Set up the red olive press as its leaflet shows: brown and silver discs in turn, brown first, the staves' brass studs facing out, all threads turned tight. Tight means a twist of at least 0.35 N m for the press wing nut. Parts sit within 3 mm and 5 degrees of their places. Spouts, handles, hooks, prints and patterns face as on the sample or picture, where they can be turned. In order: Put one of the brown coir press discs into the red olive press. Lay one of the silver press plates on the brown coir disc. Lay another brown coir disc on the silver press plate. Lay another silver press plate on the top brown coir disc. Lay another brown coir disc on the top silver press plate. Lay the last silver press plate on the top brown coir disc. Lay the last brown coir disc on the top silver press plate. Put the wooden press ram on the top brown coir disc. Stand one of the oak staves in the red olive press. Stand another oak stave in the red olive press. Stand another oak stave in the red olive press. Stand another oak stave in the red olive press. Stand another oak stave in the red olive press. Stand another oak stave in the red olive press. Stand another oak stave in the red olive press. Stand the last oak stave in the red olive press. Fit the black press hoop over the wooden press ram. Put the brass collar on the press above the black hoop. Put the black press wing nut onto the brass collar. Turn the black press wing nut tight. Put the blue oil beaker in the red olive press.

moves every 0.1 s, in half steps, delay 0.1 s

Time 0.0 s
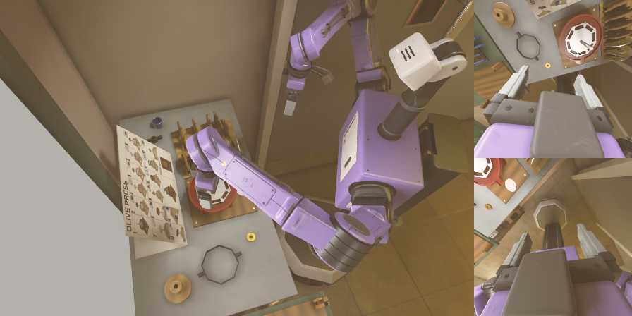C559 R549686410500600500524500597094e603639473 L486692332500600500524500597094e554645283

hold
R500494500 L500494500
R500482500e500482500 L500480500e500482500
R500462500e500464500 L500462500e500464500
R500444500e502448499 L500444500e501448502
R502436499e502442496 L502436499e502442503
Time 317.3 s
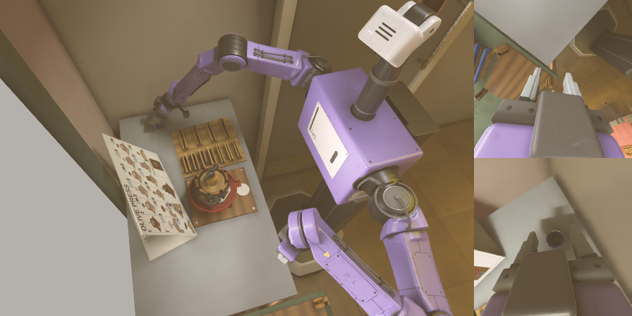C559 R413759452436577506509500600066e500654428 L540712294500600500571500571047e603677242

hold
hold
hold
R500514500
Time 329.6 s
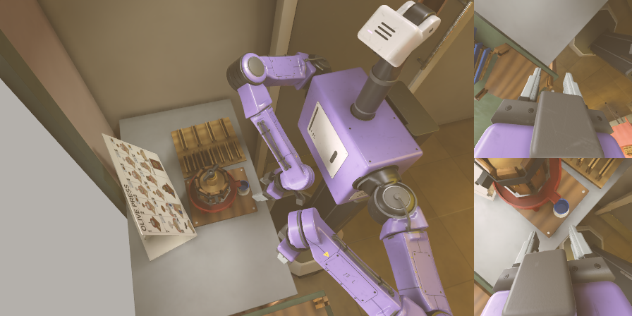C559 R524742356454587521542501591062e510648402 L540712294500600500571500571047e603677242

done
